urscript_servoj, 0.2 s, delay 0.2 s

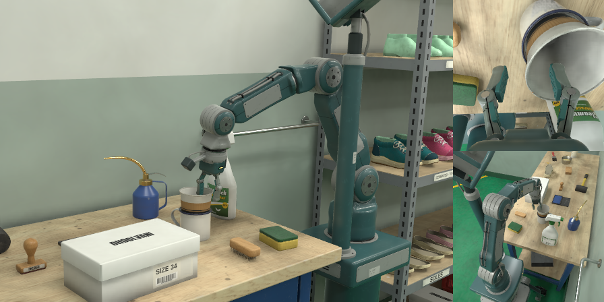R joints -83 21 92 -8 65 -16, 106 513 128, 13 2 -99, 97 21 13, 42. Base. Camera -1034 1440 551, 74 -64 -20, -65 -76 3
servoj([-1.4515, 0.3650, 1.6094, -0.1348, 1.1304, -0.2750])
rq_move(102)
set_base([0.000, 0.000, 0.0000])

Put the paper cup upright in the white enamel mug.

servoj([-1.4584, 0.2771, 1.5567, -0.1277, 1.2706, -0.2881])
set_base([0.000, 0.000, 0.0001])
